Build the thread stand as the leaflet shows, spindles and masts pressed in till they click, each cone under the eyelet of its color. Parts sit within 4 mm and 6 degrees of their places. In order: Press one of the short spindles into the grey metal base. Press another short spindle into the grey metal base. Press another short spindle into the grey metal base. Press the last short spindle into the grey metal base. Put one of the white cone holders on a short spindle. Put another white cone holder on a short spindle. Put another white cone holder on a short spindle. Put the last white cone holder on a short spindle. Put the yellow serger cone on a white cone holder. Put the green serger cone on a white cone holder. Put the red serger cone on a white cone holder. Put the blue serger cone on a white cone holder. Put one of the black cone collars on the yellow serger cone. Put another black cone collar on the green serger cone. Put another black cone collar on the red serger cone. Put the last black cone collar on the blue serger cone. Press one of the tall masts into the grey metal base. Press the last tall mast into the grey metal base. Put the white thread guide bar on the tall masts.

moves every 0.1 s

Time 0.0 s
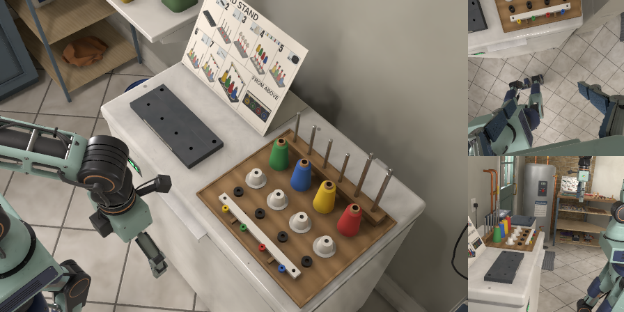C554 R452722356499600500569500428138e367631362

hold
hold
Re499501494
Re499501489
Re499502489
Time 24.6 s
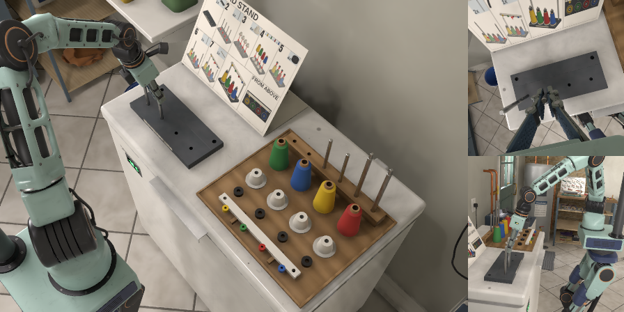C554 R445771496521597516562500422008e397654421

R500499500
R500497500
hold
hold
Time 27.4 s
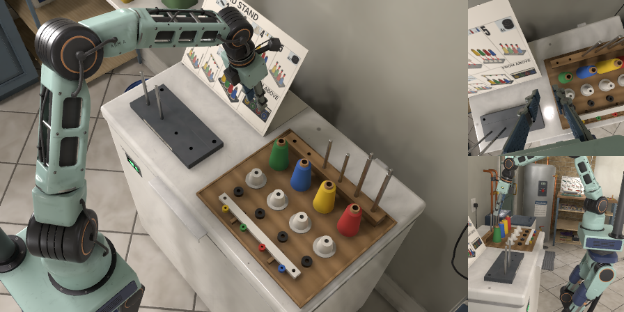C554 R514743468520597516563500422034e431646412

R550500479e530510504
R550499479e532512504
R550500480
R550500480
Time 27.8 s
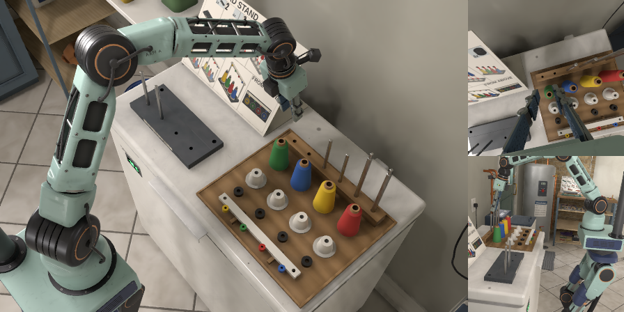C554 R539743458520597516562500422034e445652414

R549500480
R549501479
R544506482
R537512485
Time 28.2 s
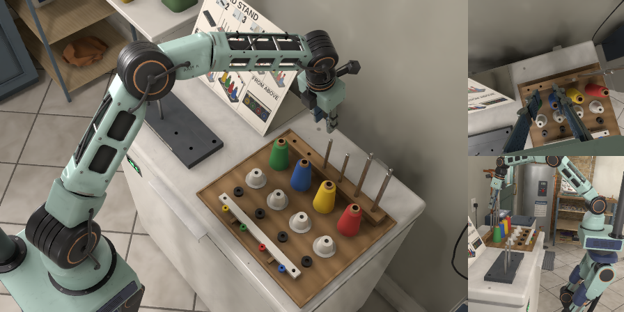C554 R559744450519597516563500422034e461660413

R523518490
R510519496
R503514499
R501507500
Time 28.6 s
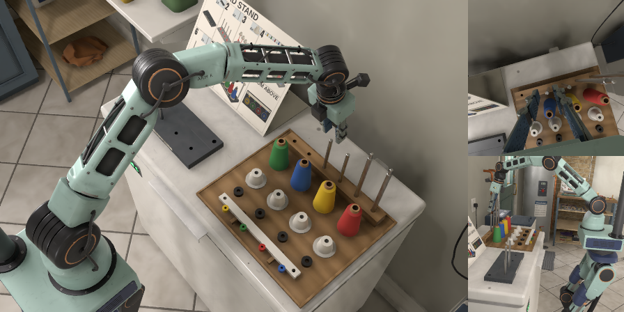C554 R563751448520597516562500422034e467665413

R500503500500500500500
hold
hold
hold
R500507500
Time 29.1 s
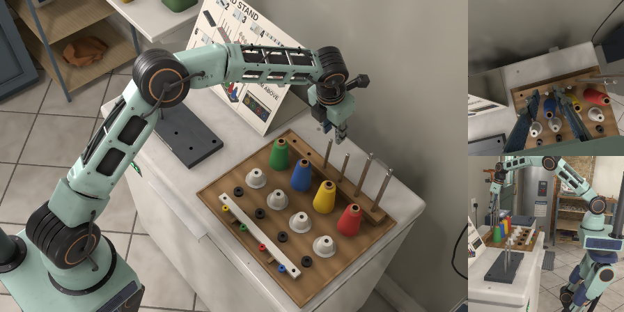C554 R563752448520597516563500422034e467665413

R500515500e500504505
R500524500e502507506
R500529500e503509506
R500530500
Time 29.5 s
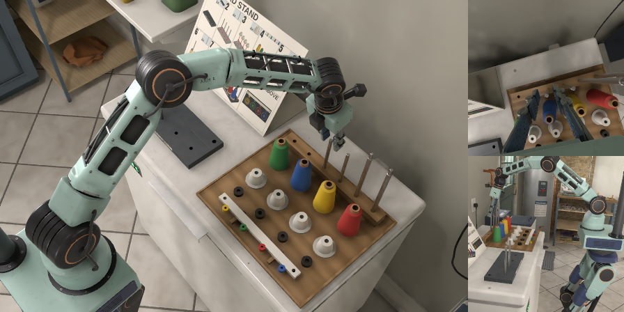C554 R563761448520597516562500422034e468668415

R499527500500500500488
R500520500
R500513500500500500467
R500507499
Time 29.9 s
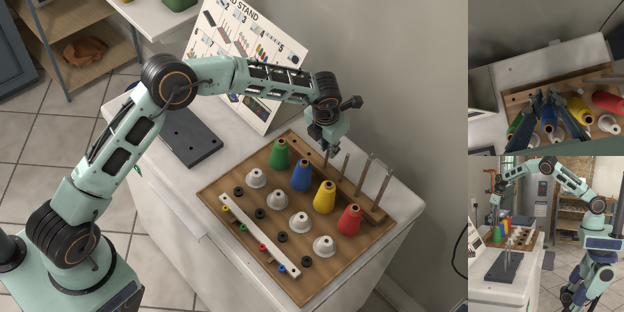C554 R563770448519597516563500422012e470671416

R500503500
R500502500
hold
hold
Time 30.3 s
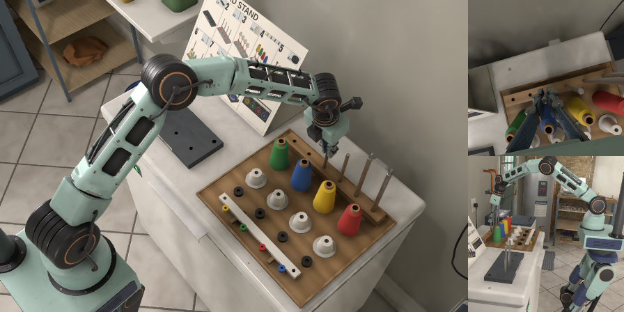C554 R563770448520597516563500422008e470671416

R500492500
R500480500
R500464500
R498454501
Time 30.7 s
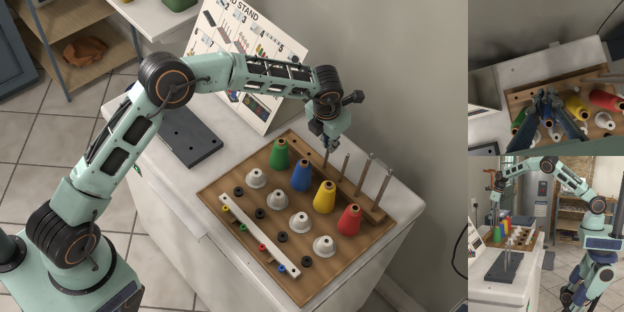C554 R563762448520597516562500422008e469668415

R493451505
R486452510
R476462516e476483502
R466473522e470483505
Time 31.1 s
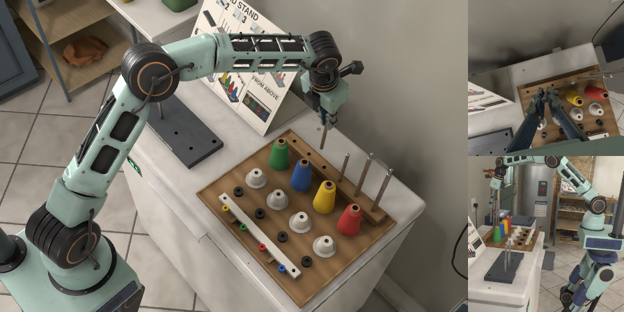C554 R557742452520597516563500422008e461660413

R459488525e468484505
R455497526e466485505
R453504525e467487504
R453506524e468489503
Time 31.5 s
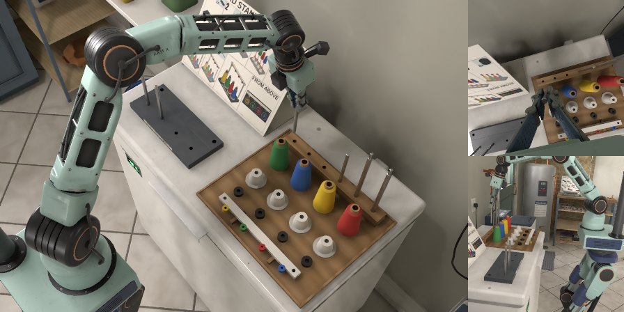C554 R538740463520597516563500422008e446653415

R453507521
R452507520
R452507518
R451507517
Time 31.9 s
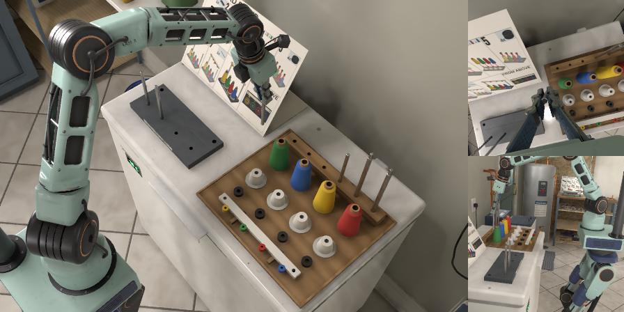C554 R517743472520597516563500422008e433649415

R450507515
R450507514
R449507512
R449507510e472495495
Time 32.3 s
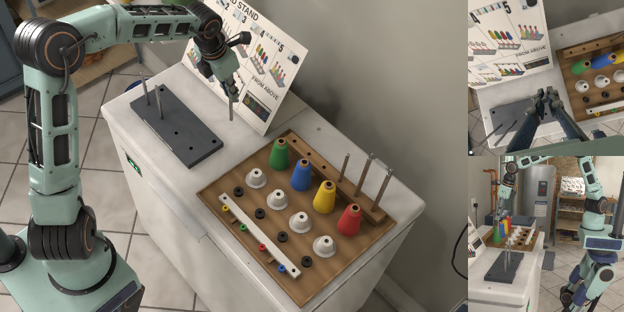C554 R495746478520597516563500422008e421645412

R448507509e472496494
R448508508
R449509506
R450511504
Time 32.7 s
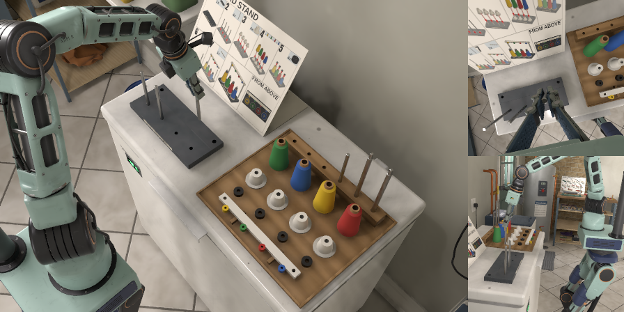C554 R472750481520597515563499422008e410643409

R456519503
R465526502
R480527501
R492523500
